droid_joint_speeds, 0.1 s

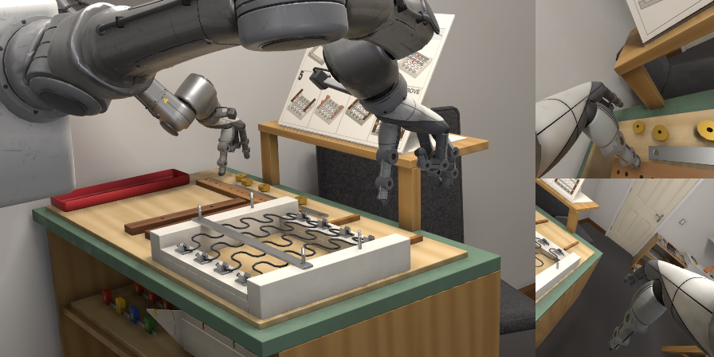R joints 54 103 -60 121 -107 48 -133, 505 -395 235, 0 0 -100, 100 -1 0, 104, tips 9 -10 133, 26 112 135, 7 113 135, -11 43 72. L joints 76 61 -118 75 36 -32 109, 782 495 61, 11 6 -99, -88 -45 -12, 67, tips 9 6 134, 17 -109 135, 6 -47 80, -11 -43 71. Torso joints 750. Base. Camera -353 -1279 592, 55 79 -26, 81 -58 -5

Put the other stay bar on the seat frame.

[0.00, 0.00, 0.00, 0.00, 0.00, 0.00, 0.00, 0.00, 0.000, 0.000, 0.000, 0.000, 0.000, 0.000, 0.000, 0.000, 0.000, 0.000, 0.000, 0.000, 0.20, 0.15, -0.23, 0.19, 0.40, 0.55, -0.69, 0.48, 0.005, -0.038, -0.003, 0.000, 0.028, -0.002, 0.000, 0.000, 0.000, 0.000, 0.000, 0.000, 0.000, 0.000, 0.000, 0.00]
